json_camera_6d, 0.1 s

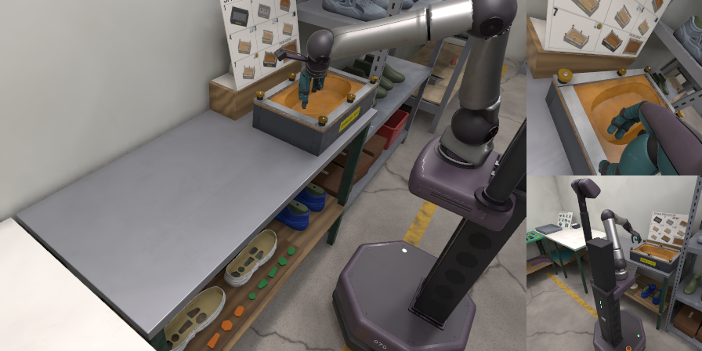R 125 -233 1104, -6 77 64, 6 -64 77, 38, tips 15 20 125, 24 73 125, 6 73 125, -10 40 66, -21 39 59. Base. Camera 1509, 7 -77 -64
{"arm": {"position": [0.125, -0.233, 1.104], "rotation": [-0.996, -0.086, 0.009, 0.062, -0.636, 0.769], "gripper": 0.038, "thumb": [0.015, 0.020, 0.125], "index": [0.024, 0.073, 0.125], "middle": [0.006, 0.073, 0.125], "ring": [-0.010, 0.040, 0.066], "little": [-0.021, 0.039, 0.059]}, "base": [0.000, 0.000, 0.000]}

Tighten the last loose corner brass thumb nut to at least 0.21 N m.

{"arm": {"position": [0.112, -0.241, 1.109], "rotation": [-0.987, 0.040, -0.158, -0.147, -0.641, 0.754], "gripper": 0.037, "thumb": [0.015, 0.021, 0.125], "index": [0.024, 0.073, 0.126], "middle": [0.007, 0.074, 0.126], "ring": [-0.010, 0.041, 0.066], "little": [-0.021, 0.039, 0.059]}, "base": [0.000, 0.000, 0.000]}
